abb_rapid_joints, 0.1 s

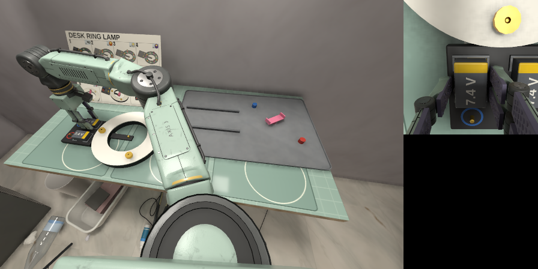R joints -17 100 -92 64 100 -93 -3, 646 486 45, 0 0 -100, -99 11 0, 44. Torso joints 586. Base. Head 3 52. Camera 231 4 508, 62 3 -79, 5 -100 0
MoveAbsJ [-17.1,100.2,-91.9,63.6,100.1,-92.9,-2.8], vmax, fine, tool0;
g_MoveTo 44.3;
Set_torso [585.9];
Set_base [0.0,0.0,0.0];
Set_head [2.7,52.0];

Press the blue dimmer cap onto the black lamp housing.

MoveAbsJ [-16.8,100.3,-91.9,64.0,100.1,-92.9,-2.7], vmax, fine, tool0;
g_MoveTo 50.1;
Set_base [0.0,-0.1,0.0];
Set_head [2.8,51.9];
